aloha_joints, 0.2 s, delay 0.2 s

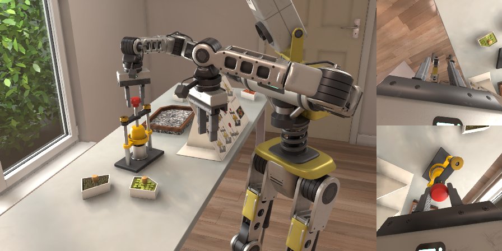R joints 125 74 -112 102 -79 99 134, 398 -387 1120, 2 0 -100, 96 -28 2, 39. L joints 116 29 -93 85 -68 101 -128, 457 121 1197, 0 0 -100, -10 -99 0, 43. Torso joints 469. Base. Camera 1037 877 1633, -52 -76 -40, -82 58 -3
[2.023, 0.501, -1.619, 1.480, -1.185, 1.770, -2.237, 0.39, 2.178, 1.289, -1.948, 1.785, -1.372, 1.725, 2.339, 0.35, 0.469, 0.000, 0.000, 0.000]

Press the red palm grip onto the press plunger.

[2.026, 0.500, -1.618, 1.478, -1.183, 1.773, -2.237, 0.39, 2.181, 1.282, -1.940, 1.776, -1.360, 1.748, 2.341, 0.26, 0.468, 0.000, 0.000, 0.000]
